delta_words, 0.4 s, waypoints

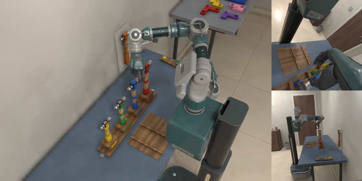R -15 984 985, -1 100 -3, 8 -3 -100, 38, tips 14 21 124, 24 73 125, 6 74 125, -10 40 61, -22 40 55. Base. Camera 1304, -3 74 67, 100 4 0

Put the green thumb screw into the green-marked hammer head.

R right 92 down 40 away 15 tipaway 0 open 1t501500500i500500500m500500500r500500504l501499503 B500500500
